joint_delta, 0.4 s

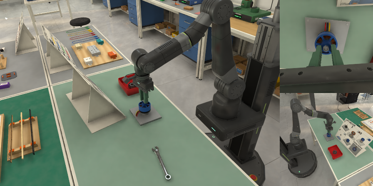R joints 2 26 85 0 69 165, 519 -78 97, 0 0 -100, 23 -97 0, 22. Torso joints 307. Camera 834 760 749, -28 -78 -56, -92 38 -7

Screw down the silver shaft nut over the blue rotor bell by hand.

R499499502499496275500
